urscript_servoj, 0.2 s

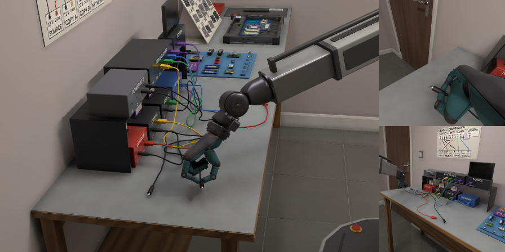R joints -42 74 158 20 -36 10, 543 550 35, -24 34 -91, 87 49 -5, 0, tips 18 37 104, 19 57 103, 7 32 70, -8 28 63, -17 31 55. Torso joints 696. Base. Camera 94 1558 777, 38 -80 -46, -91 -41 -4
servoj([-0.7418, 1.2858, 0.158, 0.3410, -0.6198, 0.1713])
rq_move(255)
set_thumb([0.018, 0.037, 0.104])
set_index([0.019, 0.057, 0.103])
set_middle([0.007, 0.032, 0.070])
set_ring([-0.008, 0.028, 0.063])
set_little([-0.017, 0.031, 0.055])
set_torso([0.696])
set_base([0.000, 0.000, 0.0000])

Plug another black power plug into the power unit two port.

servoj([-0.7425, 1.3119, 0.148, 0.1528, -0.6059, 0.4542])
rq_move(254)
set_thumb([0.019, 0.050, 0.095])
set_index([0.021, 0.046, 0.097])
set_middle([0.007, 0.032, 0.069])
set_ring([-0.009, 0.028, 0.063])
set_little([-0.017, 0.032, 0.056])
